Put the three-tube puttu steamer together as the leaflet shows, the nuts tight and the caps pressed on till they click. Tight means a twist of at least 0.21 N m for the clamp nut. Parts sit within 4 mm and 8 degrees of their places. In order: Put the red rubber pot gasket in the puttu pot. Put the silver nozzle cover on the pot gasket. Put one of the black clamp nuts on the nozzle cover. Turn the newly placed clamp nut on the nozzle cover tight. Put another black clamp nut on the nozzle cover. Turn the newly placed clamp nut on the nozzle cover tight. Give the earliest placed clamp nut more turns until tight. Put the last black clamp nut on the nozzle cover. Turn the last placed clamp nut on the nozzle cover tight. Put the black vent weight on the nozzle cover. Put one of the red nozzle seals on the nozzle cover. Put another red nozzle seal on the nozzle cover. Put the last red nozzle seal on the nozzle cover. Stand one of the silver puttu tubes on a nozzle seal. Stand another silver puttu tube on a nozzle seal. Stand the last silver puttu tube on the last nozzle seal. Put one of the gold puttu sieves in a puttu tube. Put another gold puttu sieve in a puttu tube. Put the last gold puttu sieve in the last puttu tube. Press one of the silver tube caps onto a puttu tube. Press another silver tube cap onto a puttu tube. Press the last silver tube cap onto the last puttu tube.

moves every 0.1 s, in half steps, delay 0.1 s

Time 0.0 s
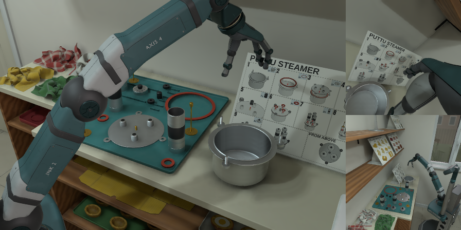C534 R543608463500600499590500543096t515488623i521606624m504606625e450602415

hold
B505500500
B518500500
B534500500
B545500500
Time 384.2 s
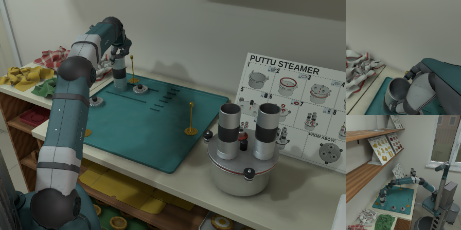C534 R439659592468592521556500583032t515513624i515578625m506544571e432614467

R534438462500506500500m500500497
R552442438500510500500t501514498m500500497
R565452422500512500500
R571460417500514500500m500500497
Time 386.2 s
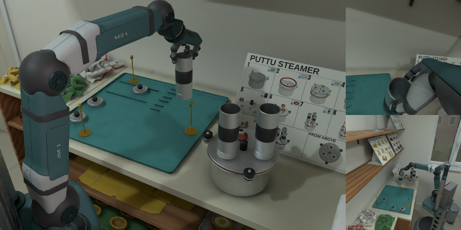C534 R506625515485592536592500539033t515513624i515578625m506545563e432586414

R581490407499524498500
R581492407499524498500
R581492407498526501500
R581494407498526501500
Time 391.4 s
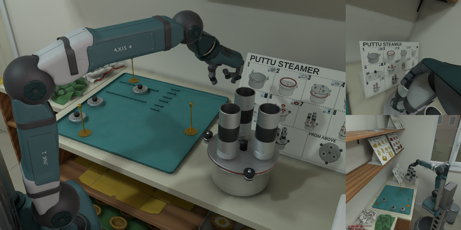C534 R530621473498594534599499510021t515521624i515571626m506543574e428585406

R396486549490466498500t501502500i501494499m500500499
R396490549490464498500t500503500i500497500m500500501
R395496550490464498500t500504499i500495499m499500500
R393500551490464498500t499500500i499500500m500500501
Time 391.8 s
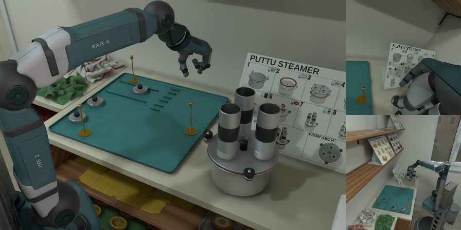C534 R511619480493596526595498532015t515525625i516566625m506543574e419585400

R393506551493462498500t500501500i500501500
R395510550493462498500
R396514549493462498500
R398518550493462498500
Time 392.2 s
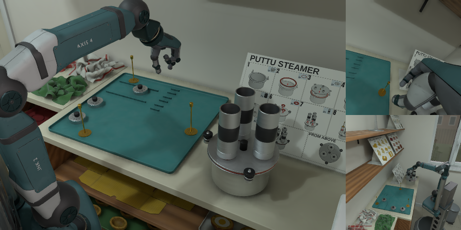C534 R490620489490598518583498556013t515527624i515566625m506543575e416586395

R398522547495462497500
R398526544495462497500
R397532540495462497500
R397536537496462495500
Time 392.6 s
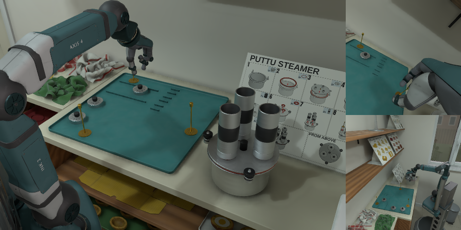C534 R468625498489599509563499578013t515527624i515567625m506543575e417586392

R397542534498462494500
R397548532498462494500
R398556529496462495500
R398560526498464494500t500499500
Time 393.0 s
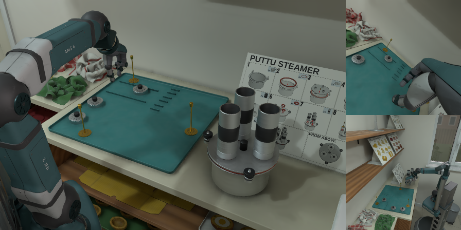C534 R449635505493600504539499592013t515527624i515567625m506543575e419586390

R398560523499464496500
R399562522500464494500
R402562522500464494500
R407558521500466494500
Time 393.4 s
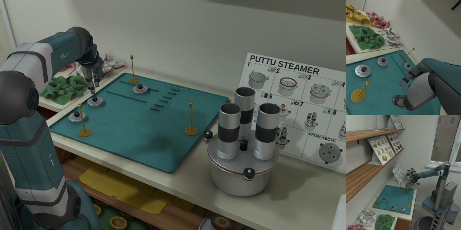C534 R430647509497600501514500599013t515526624i515567625m506543575e422586391

R421548516499474496500
R440536510500480497500
R463520506
hold
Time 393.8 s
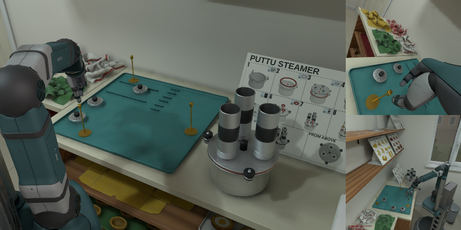C534 R417656512501600500496500600014t515526624i515567625m506543575e424585396

hold
hold
R497500500500500500500
hold
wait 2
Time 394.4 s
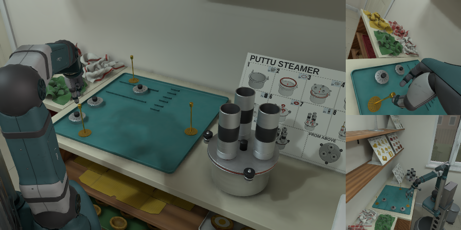C534 R415657512500600500496500600014t515526624i515567625m506543575e424585397

hold
R501518502
R503536503
R503542503
R502538499
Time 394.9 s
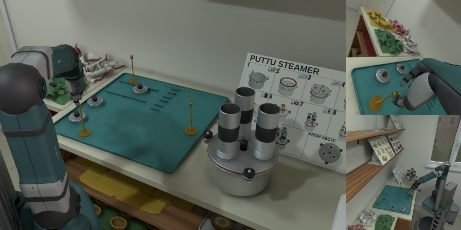C534 R416661512500600500496500600014t515526624i515567625m506543575e424585398

R502522499
R500508500
R500500500
hold
hold
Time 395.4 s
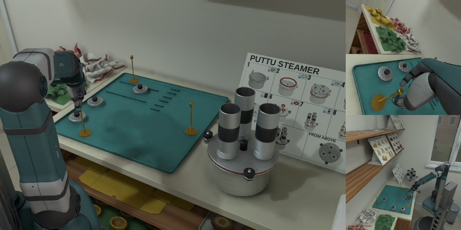C534 R416665512500600500496500600014t515526624i515567625m506543575e424585400

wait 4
Rt500505500i500495500
hold
Rt500505500i500495500
Rt500504500i500495500
Rt500504500i501495500
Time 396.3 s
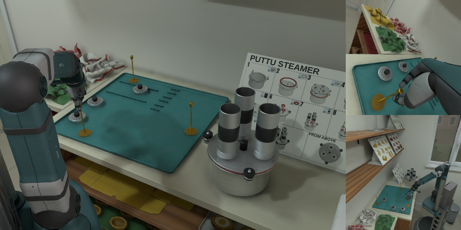C534 R416665512500600500496500600007t515530624i516563626m506543575e424585400

Rt500504500i501494500
Rt500499500
Rt500504498i500495498m500500499
Rt501510496i501491496m500500497
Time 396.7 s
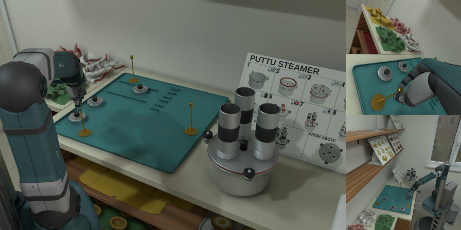C534 R416665512500600500496500600003t515533625i516558626m506543575e424585400

Rt502515495i502489495
R504488499500502500500t501514496m500500497
R510468499m500500497
R527448495500506500500t501512497m500500497
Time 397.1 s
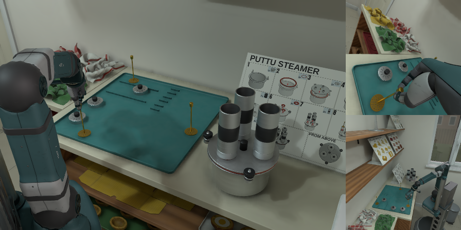C534 R416665512500600500496500600001t516534624i516557625m506544572e424585399

R550438490500514500500i502488496m500500497
R570432486500520500500
R582430484500522500500t501512496m500500497
R588430482499524498500
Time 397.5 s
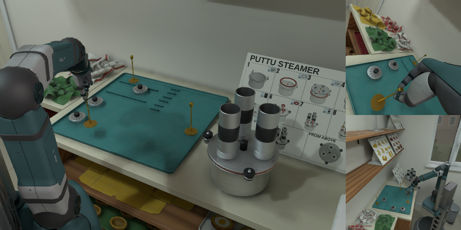C534 R425653511500600501505499600001t515535624i516557625m507544568e423585394

R592432478499524498500m500500497
R594434473497524500500
R594436471497526500500m500501497
R594438468497526500500
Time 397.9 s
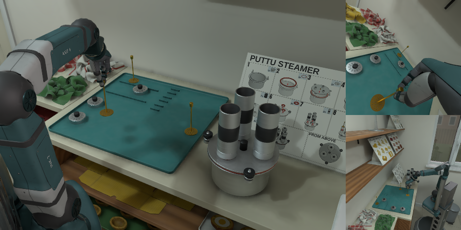C534 R442638506499600500522500598001t515535624i516557625m507544565e421586391

R595442462494526500500
R596444458493526501500
R598446454493528501500
R597448452494528502500
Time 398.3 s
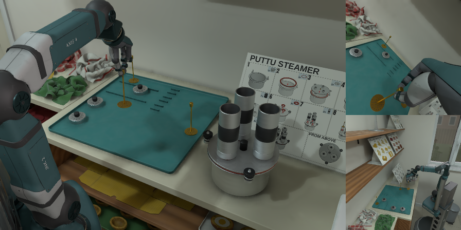C534 R460626499498600497540503592001t515535624i516557625m507545563e419586392

R595448448494528502500
R597448450494528502500
R598450448494528502500
R597450447494528502500
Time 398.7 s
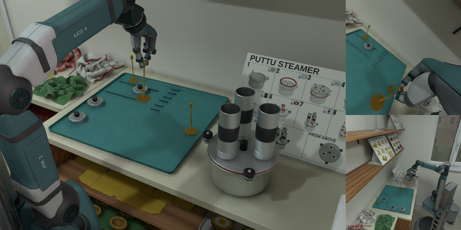C534 R478615490495600494558507581001t515535624i516557625m507545563e419585397

R596450445494526502500
R597452444496526501500
R596456442497526500500
R595460438498528501500
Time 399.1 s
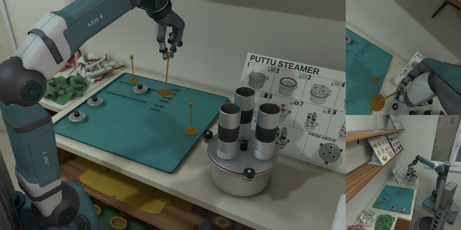C534 R496604480491599493572511569001t515535624i516557625m507545563e424585404

R594464434499528498500
R593470427503526495500
R589480419505526490500
R582490415505526488500
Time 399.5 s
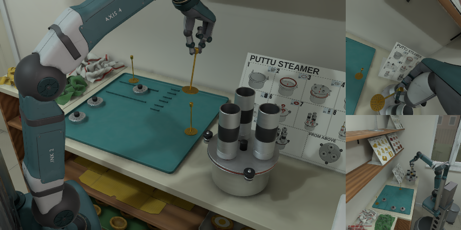C534 R515597467491599495584510553001t515535624i516557625m507545563e432585409

R579498414505526485500
R567506422505522488500
R551512437502518493500
R534514460500510497500t502511496
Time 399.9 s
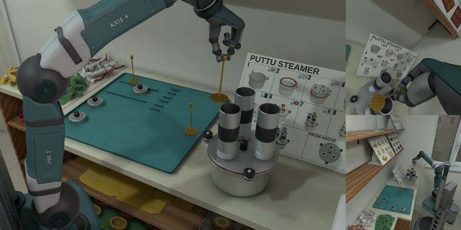C534 R530596452499600500593501538001t515535624i516557625m507545563e433585408

R518508479
hold
R502500496499500498500
hold
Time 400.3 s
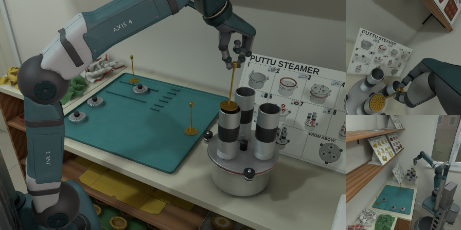C534 R534597447500600500594500533001t516535624i516557625m507545563e434585407

hold
hold
hold
R499500498500500497500
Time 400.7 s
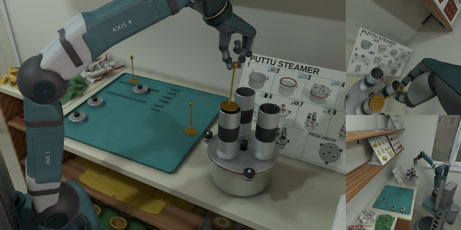C534 R534597447500600500594500533001t516535624i516557625m507545563e433585407

R499502498502500496500
R497502500503500495500
R497504500503500495500
R499508498
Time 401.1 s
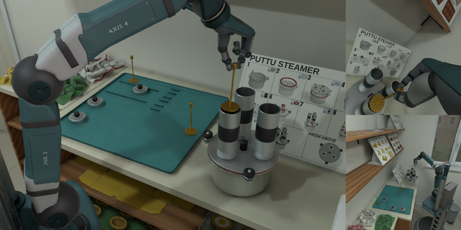C534 R534598446503600501594497533001t516535624i516557625m507545563e431585406

R499510498
R500510500500500500500
R500512500
R500508500
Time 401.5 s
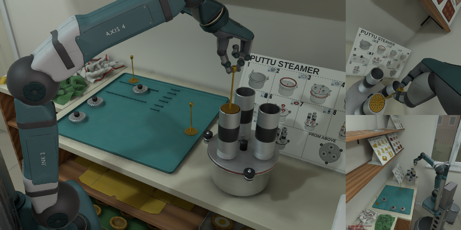C534 R534600446504600501594496533001t516535624i516557625m507545563e429585406

hold
hold
R500524500
R500546500
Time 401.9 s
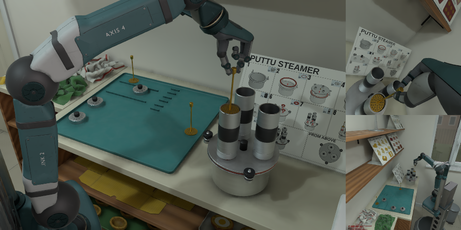C534 R534601446504600502594495533001t516535624i516557625m507545563e429585405

R500558500
R500560500
R500562500
R500560500
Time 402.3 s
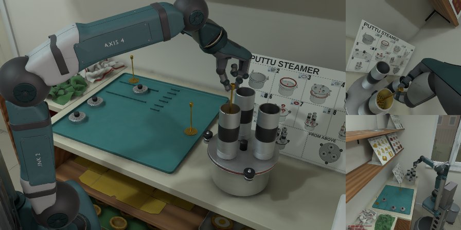C534 R534613447504600501594496533001t516535624i516557625m507545563e425585404

R500554500
R500548500
R500540500
R500532500
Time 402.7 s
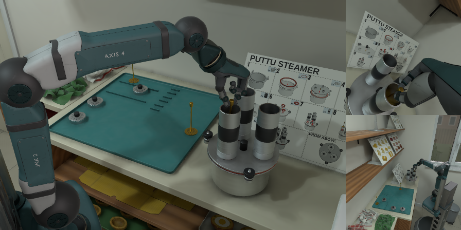C534 R534624447504600501594496533001t516535624i516557625m507545563e423585403

R500518500
R500508500
hold
hold
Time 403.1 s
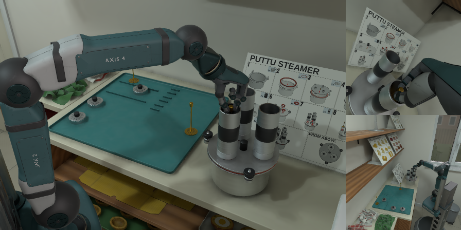C534 R534628447504600502594496533001t516535624i516557625m507545563e423585403

Rt501509498i501491497
Rt500503499i500497499
Rt500499500i500501500
Rt500497500i500503500
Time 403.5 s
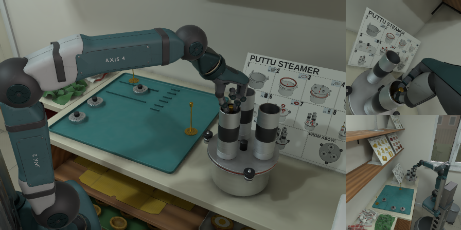C534 R534628447504600502594496533002t516534624i516557625m507545563e423585403

Rt500495500i500505500
Rt500493500i499509500m500499505
Rt500496500i499507500m500499504
Rt500497500m500499507
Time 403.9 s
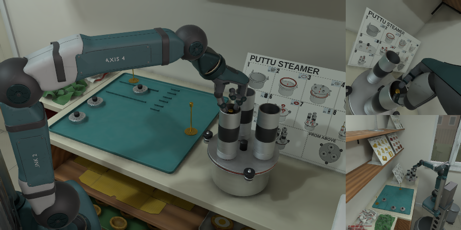C534 R534628447504600502594496533008t516530624i516562625m507544564e423585403

R500498503t499496501i499505501m500500504
R495488518500496500500t499495501i499506501m500501504
R486480539500490500500t499495501m500500502
R476490569498482501500t500495501i499505500m500500502
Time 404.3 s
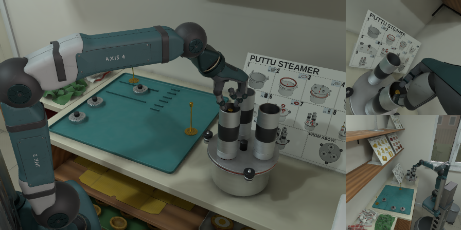C534 R533626449504600502594495535013t515528624i515567625m507544571e423585403

R469506592498476501500i500501500m499500502
R466518604500474503500t501500500i500498500m499500502
R462524608500476503500t500502500
R462530608500476503500m500500501
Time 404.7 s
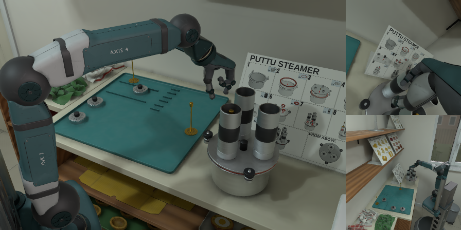C534 R528627464503600501588497548016t515525625i515569626m506544573e426585405

R462536608501476502500
R462542605501478502500
R462550602501478502500
R464556598500480503500
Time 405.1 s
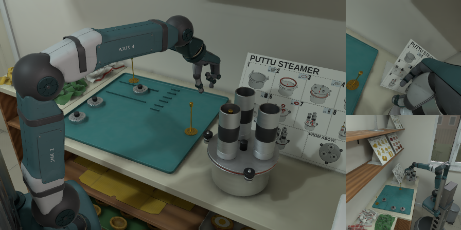C534 R520635488501600501577498564014t515527625i515567626m506544574e431585409

R466562594500480503500
R466566589500482500500
R468566582501484502500
R476560558501490502500
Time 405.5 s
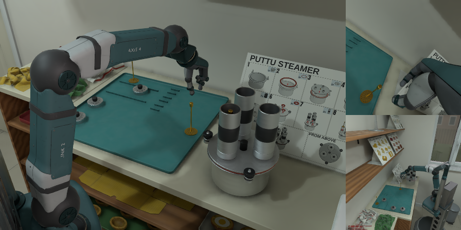C534 R514648506501600500568500574014t515527625i515567626m506544574e436587417

R487550533
R492528512
R495510504
hold
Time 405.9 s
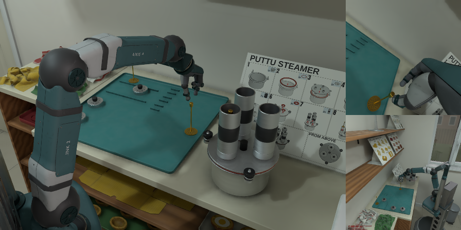C534 R512656512500600500565500576014t515527625i515567626m506544574e439588422

hold
R500518500
R500536500
R500544500
